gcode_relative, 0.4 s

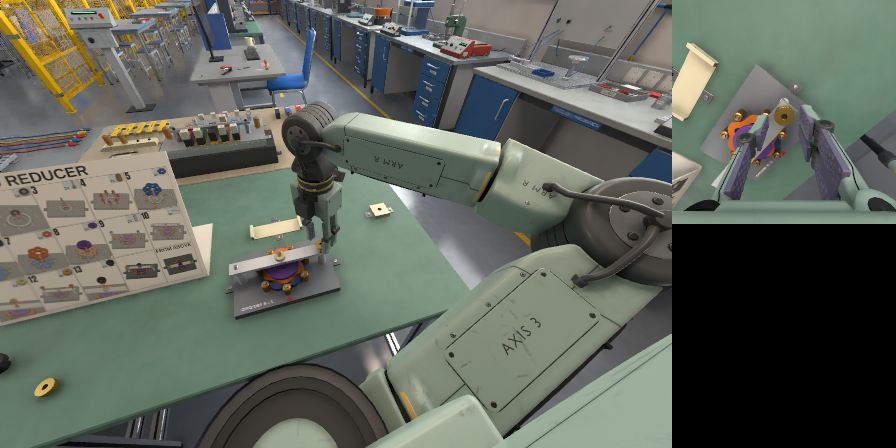R 569 -128 114, 0 0 -100, -83 -56 0, 39. Base. Camera 230 -30 520, 64 -26 -72, -38 -93 0

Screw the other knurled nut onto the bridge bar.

G91 G1 X-9.8 Y79.9 Z14.8 A0.0 B-0.2 C13.2 S46.1
